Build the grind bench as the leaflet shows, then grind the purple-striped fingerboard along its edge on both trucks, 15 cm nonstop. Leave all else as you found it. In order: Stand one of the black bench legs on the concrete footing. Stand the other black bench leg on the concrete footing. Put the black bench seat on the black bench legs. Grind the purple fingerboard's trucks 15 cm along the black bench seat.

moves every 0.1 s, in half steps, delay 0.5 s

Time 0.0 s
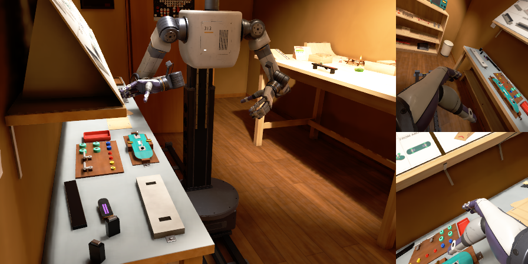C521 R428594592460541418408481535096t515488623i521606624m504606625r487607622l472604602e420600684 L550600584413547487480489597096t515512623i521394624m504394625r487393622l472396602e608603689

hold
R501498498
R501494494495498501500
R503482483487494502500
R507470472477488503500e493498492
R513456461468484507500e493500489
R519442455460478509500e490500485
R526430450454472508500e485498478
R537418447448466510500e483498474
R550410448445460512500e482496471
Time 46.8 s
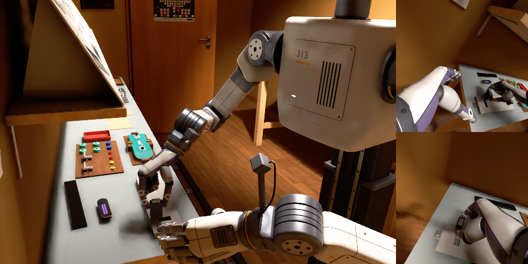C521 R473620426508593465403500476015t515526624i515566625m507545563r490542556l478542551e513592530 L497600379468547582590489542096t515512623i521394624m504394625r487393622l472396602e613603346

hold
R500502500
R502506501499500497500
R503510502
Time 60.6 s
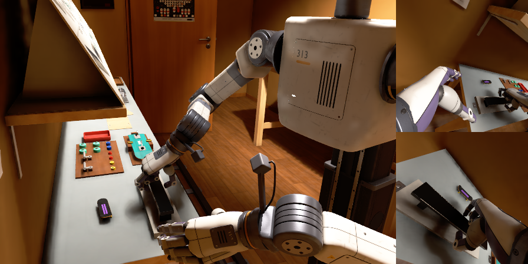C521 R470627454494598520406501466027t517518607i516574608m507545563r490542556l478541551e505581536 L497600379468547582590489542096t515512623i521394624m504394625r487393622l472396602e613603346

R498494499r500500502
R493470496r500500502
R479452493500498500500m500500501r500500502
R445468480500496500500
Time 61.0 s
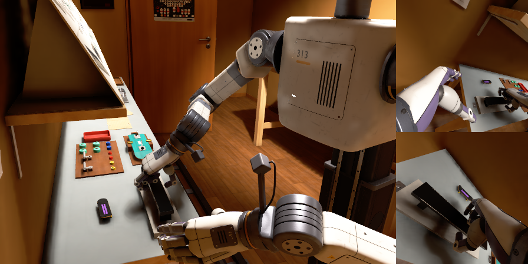C521 R470627454494598520406501466030t516516607i516578608m507543572r490541562l479539557e505581536 L497600379468547582590489542096t515512623i521394624m504394625r487393622l472396602e613603346

R413498467502494501500
R395520458502494501500
R395528458501494503500
R398530460501494503500
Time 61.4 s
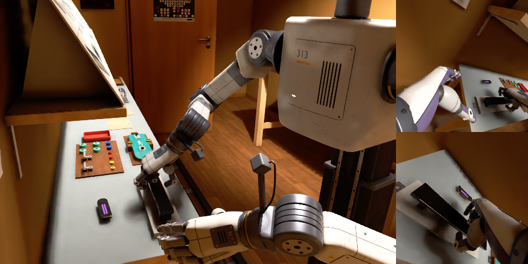C521 R470626454494598520406501466030t516516607i516577608m507544574r490541564l479539559e504581536 L497600379468547582590489542096t515512623i521394624m504394625r487393622l472396602e613603346

R411532466501494503500
R437532473e481506464
R463530484
R485518494499498502500
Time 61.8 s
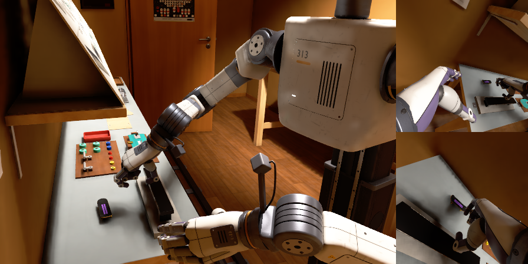C521 R454622448493598520407501463030t516516607i516577608m507544574r490540566l479539560e499582529 L497600379467547582590489542096t515512623i521394624m504394625r487393622l472396602e613603346

R496508500
hold
hold
hold
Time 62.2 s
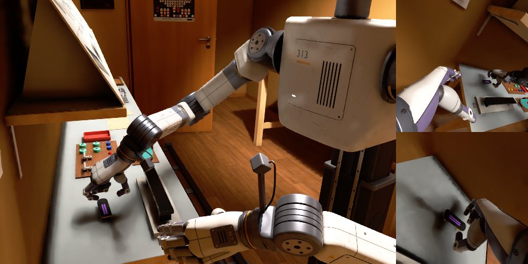C521 R437628441492597521408501460030t516516607i516577608m507544574r490540566l479539560e494585519 L497600379468547582590489542096t515512623i521394624m504394625r487393622l472396602e613603346

R500514500t501504499i501496500
R501526503
R501530503i500499500
R500524504t500504499i500497498m500500499r500500499l500500499
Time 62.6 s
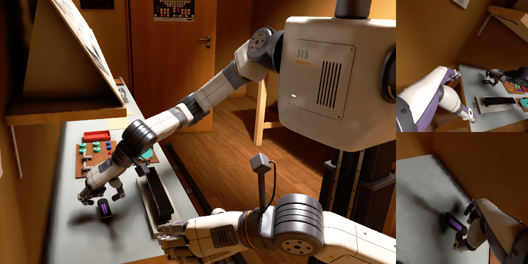C521 R435631441491597521409500459030t516516607i516577608m507544574r490540566l479539560e493585518 L497600379467547582590489542096t515512623i521394624m504394625r487393622l472396602e613603346

R499514502t500501500i500499500m499500500r500499500l501500500
Rt500502500i501495499m500500499r500500499l500500499
R500502500t500506499i501492498m500500497r500500497l500500497
Rt500499500i500501500m500499500r500500501l500500501
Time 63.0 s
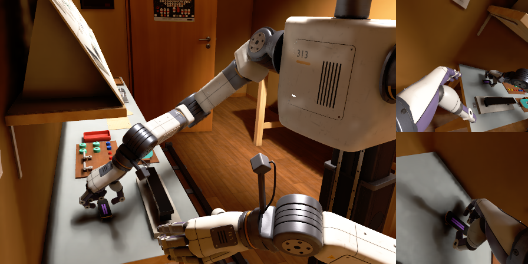C521 R435634441491597521409500459025t517519606i517574608m507544574r490540566l479539560e494586518 L497600379468547582590489542096t515512623i521394624m504394625r487393622l472396602e613603346

Rm500500501
Rt500496501m500500502r500500502l500500502
hold
Rt500504500i500496500
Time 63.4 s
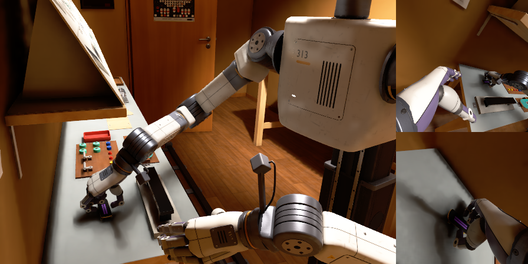C521 R434636441491597520409500459022t517521606i517572607m506544574r490540565l479539559e495586518 L497600379468547582590489542096t515512623i521394624m504394625r487393622l472396602e613603346

Ri500496501
Rt500504500i500496501
Rt501503500i501495500
Ri501495500
Rt500497500i501495500
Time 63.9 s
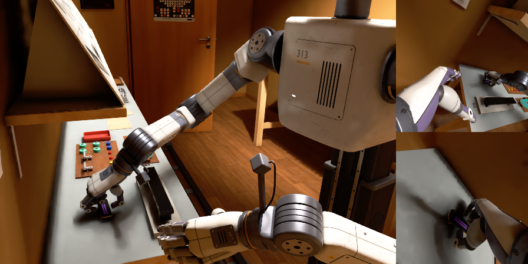C521 R434637441491597520409500459023t516521606i517573607m506544574r490540566l478539560e495587518 L497600379468547582590489542096t515512623i521394624m504394625r487393622l472396602e613603346

Rt500499499i500499499
Rt500504499i500497498m500500498r500500498l501500498
Rt501508498i501495497m500500497r500500497
Ri501493497m500500497l501500497
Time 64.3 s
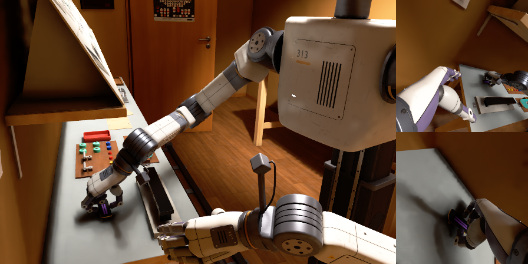C521 R435637441491597520409500459016t517525606i517568608m506544574r490540566l478539560e495587518 L497600379468547582590489542096t515512623i521394624m504394625r487393622l472396602e613603346

Rt500508497i501491496m500500497r500500497
Rm500500497r500500497l501500497
Rm500500497r500500497
Ri502491497m500500497r500500497l500500498
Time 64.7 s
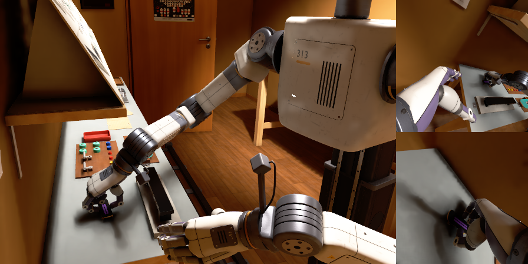C521 R434637441491597520409500459015t517524606i518565607m506544574r490540566l479539559e495587518 L497600379468547582590489542096t515512623i521394624m504394625r487393622l472396602e613603346

Rm500500497r500500497l500500498
hold
Rm500500497r499501498l500501498
hold
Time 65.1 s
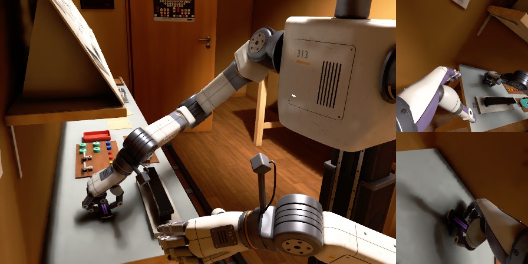C521 R435637441491597520409500459014t517525607i517566608m506544570r491540562l479539556e495587518 L497600379467547582590489542096t515512623i521394624m504394625r487393622l472396602e613603346

R500500500
R503480499m500501498r500501499l500501499
R507452499
R534436497497502505500
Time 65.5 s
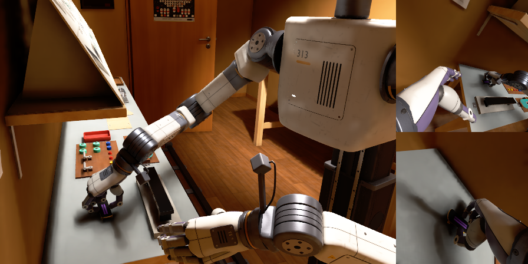C521 R435636441491597520409500459014t517526607i518566608m506544566r491540558l479539553e495587518 L497600379467547582590489542096t515512623i521394624m504394625r487393622l472396602e613603346

R571438492496504511500r500502499l500501499
R601450489493504517500
R611458487494506519500
R614466487492506518500e533526503
